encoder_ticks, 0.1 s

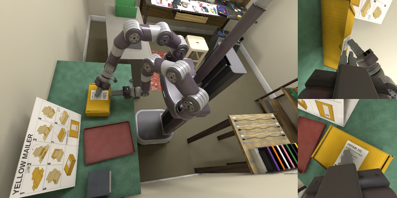R joints -7 58 17 87 -63 -27 37, 562 -34 91, 41 46 -79, 64 -76 -11, 0. L joints -52 66 38 85 49 -84 97, 456 -41 98, 98 -3 -21, 21 0 98, 9. Torso joints 781. Base. Camera 439 466 946, -24 -46 -85, -97 12 21
1963,2711,2242,3036,1329,1746,2465,0,1461,2798,2476,3017,2604,1096,3156,9,781,0,0,2048

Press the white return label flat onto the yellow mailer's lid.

1964,2704,2248,3019,1291,1757,2506,0,1505,2737,2491,3136,2548,1090,3200,40,783,0,0,2048
